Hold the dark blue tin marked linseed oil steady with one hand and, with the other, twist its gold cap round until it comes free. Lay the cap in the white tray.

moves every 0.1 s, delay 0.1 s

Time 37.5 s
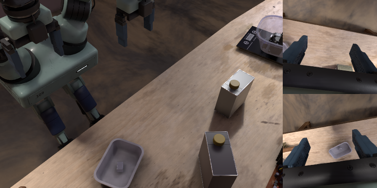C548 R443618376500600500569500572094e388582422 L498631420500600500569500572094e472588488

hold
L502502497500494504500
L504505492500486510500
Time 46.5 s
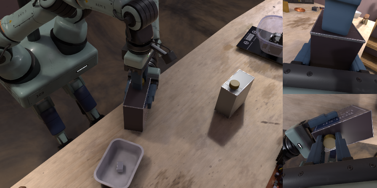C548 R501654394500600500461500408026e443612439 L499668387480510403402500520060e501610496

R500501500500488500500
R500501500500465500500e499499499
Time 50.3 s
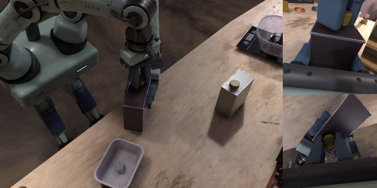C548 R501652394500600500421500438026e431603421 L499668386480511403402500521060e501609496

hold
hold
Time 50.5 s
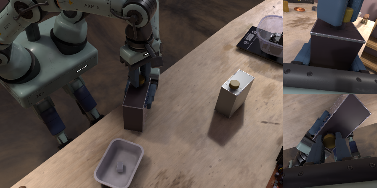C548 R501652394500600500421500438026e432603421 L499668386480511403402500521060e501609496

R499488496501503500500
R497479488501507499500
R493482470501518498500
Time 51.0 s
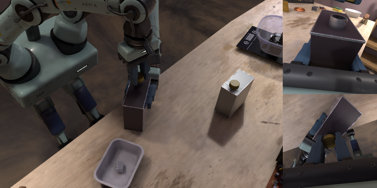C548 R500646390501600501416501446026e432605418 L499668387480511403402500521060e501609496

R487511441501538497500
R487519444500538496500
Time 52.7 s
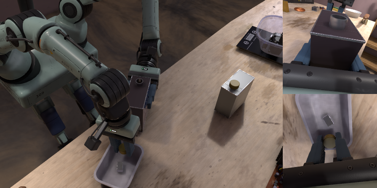C548 R491672349509599496408510538026e430614402 L499668386480511403402500520060e501609496

R500521500
R500513500
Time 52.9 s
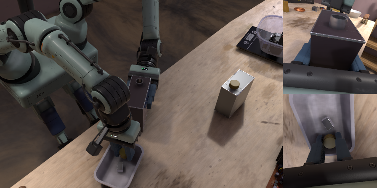C548 R491677349509599496408510538026e431614402 L499668386480511403402500520060e501609496

hold
hold
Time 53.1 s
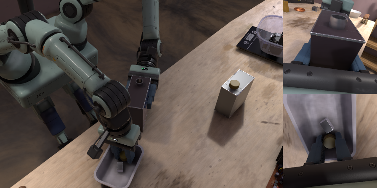C548 R491680349509599496408510538026e431614402 L499668386480511403402500520060e501609496

hold
R500500500500500500510
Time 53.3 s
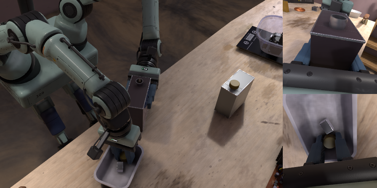C548 R491681349509599496408510538026e431614402 L499668386480511403402500520060e501609496

R500500500500500500508
hold
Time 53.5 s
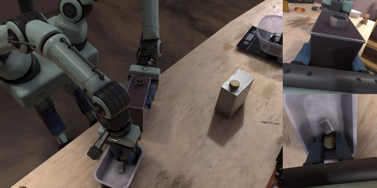C548 R491681349509599496408510538037e431614402 L499668386480511403402500520060e501609496

hold
R500498500
R500489500
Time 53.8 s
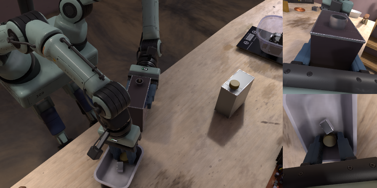C548 R491681349509599496408510538034e431614402 L499668386480511403402500520060e501609496

R500478500
R498465501
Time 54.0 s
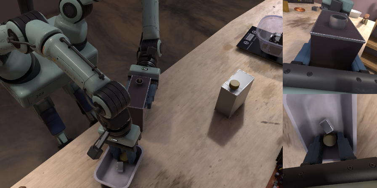C548 R491680349509599496408510538034e431614402 L499668386480511403402500520060e501609496

R495457502 L501499499
R486454504 L507493494
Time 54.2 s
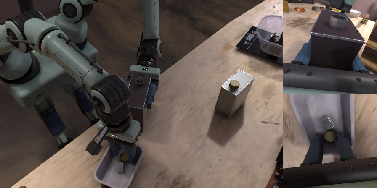C548 R491674349509599496408510538034e430614402 L499668386480511403402500520060e501609496

R476456506500500500540 L515488486500498500500
R466460508500500500540 L527487476500495500500
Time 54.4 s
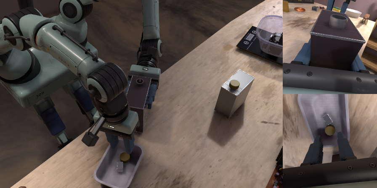C548 R489665350510599496408510538034e428611402 L500667386480511403402500520060e501609496

R461463509500500500540e467464515 L538492469500492500500
R460466510500500500530 L546497464499489500500
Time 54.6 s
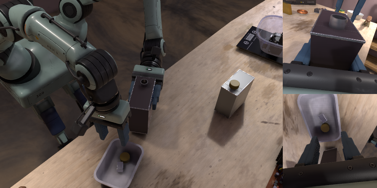C548 R484658351510599496408511538064e423605404 L504665382482511402402500518060e501610495

R461468510 L549499461499488500500
R468474508 L549500459500487500500
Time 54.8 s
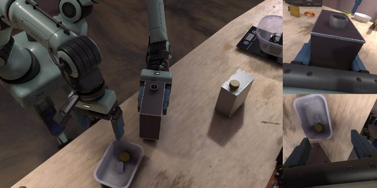C548 R476651353510599495408511538094e417598407 L512664376488511401401500512060e503613491

R476480505 L548500458500487500500
R487490503 L547500457500487500500
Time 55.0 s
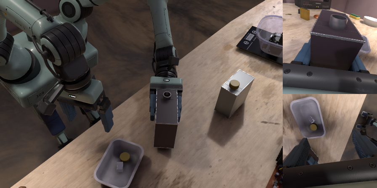C548 R470646355510599495408511538094e410593409 L521664368495510401400500505060e504618486

L546500456500488500500
R499499501 L545500455500488500500
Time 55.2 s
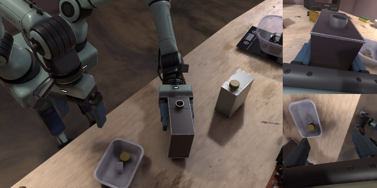C548 R467643355510599495408511538094e407592410 L529664360503511401400500497060e505622481

L542500455500488500500
L537502460500489500500
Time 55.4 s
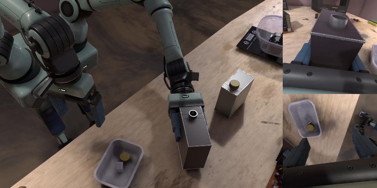C548 R466643355510599496408511538094e407592410 L538664352510511401400500490060e505628474

L531505467500491499500
L523509477
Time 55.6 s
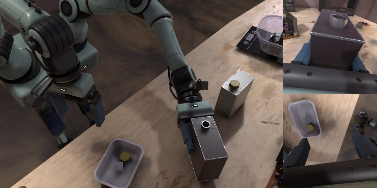C548 R466643355510599496408511538094e407592410 L544664344517511402401499483060e504635466

L515511485
L508508493
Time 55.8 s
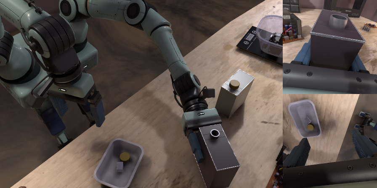C548 R466643355510599496408511538094e407592410 L550666338521511403402500479060e501643458

L503504497
hold
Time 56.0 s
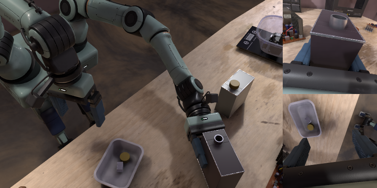C548 R466643355510599496408511538094e407592410 L551668337521511403402500479060e500644457

hold
hold
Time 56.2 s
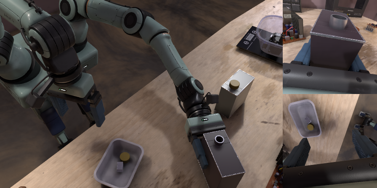C548 R466643355510599496408511538094e407592410 L551668337521511403402500479060e500644456

L500501500500500500534
hold
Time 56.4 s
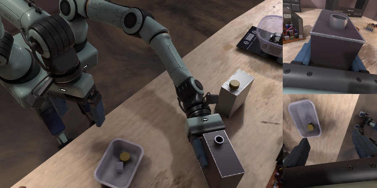C548 R466643355510599496408511538094e407592410 L551668337521511403402500479060e500644456

hold
hold
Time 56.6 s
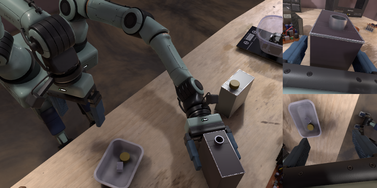C548 R466643355510599496408511538094e407592410 L551668337521511403402500479094e500645456

L500500503
L498497514
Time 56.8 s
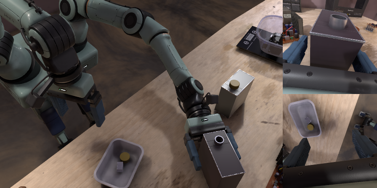C548 R466643355510599496408511538094e407592410 L551668337521511403402500479094e500645456

L495492527
L491488540
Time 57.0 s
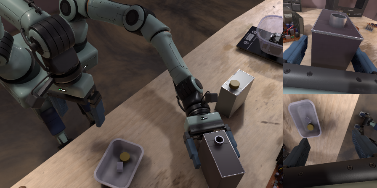C548 R466643355510599496408511538094e407592410 L551668340521511403402500479094e501643458

L486485547
L482479549500500500500
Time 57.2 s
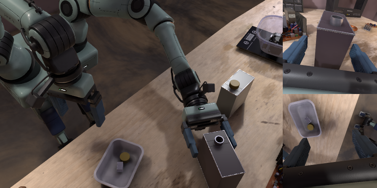C548 R466643356510599496408511538094e407592410 L549665347522511403402500478094e505637466

L478473549
L475468548
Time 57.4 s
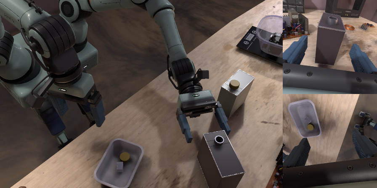C548 R466643355510599496408511538094e407592410 L546661356522510403402500478094e506629475

L474468547
L477471539
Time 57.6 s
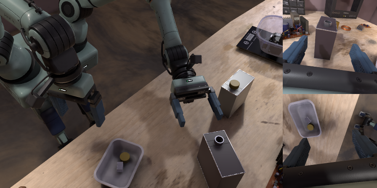C548 R466643356510599496408511538094e407592410 L540654368522511403402500478094e502614487

L482478529
L490487516
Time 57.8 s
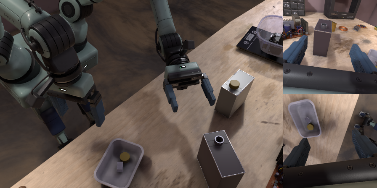C548 R466643356510599496408511538094e407592410 L537650373522511403402500478094e500610490

hold
hold
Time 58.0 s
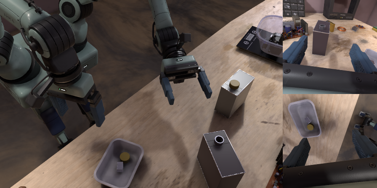C548 R466643356510599496408511538094e407592410 L535648375522511403402500478094e498606493

hold
hold
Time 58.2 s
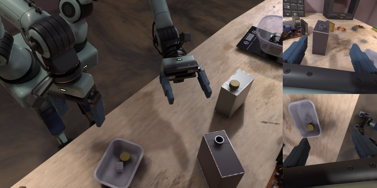C548 R466643355510599496408511538094e407592410 L535648375522511403402500478094e497606493

hold
L500500500
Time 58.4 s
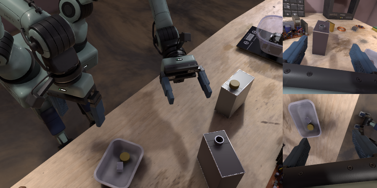C548 R466643356510599496408511538094e407592410 L535648375522511403402500478094e498606493

hold
hold
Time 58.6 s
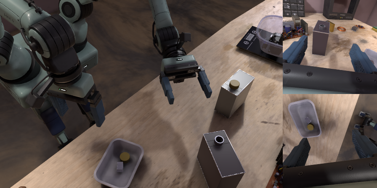C548 R466643355510599496408511538094e407592410 L535648375522511403402500478094e498606493

hold
hold
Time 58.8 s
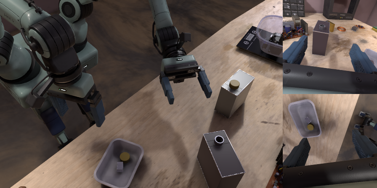C548 R466643355510599496408511538094e407592410 L535648375522511403402500478094e498606493

done
